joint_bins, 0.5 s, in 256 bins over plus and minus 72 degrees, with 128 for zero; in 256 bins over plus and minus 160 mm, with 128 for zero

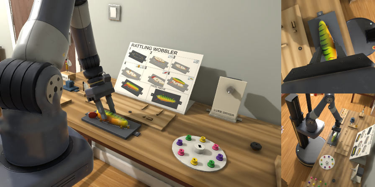R joints -30 40 113 143 -45 144, 363 66 40, 5 -46 -89, -99 -12 1, 45. Torso joints 477. Base. Camera -111 -426 421, 75 54 -38, 61 -78 9

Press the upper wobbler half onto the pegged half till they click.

128 128 128 128 128 128 131 128 128 128 128
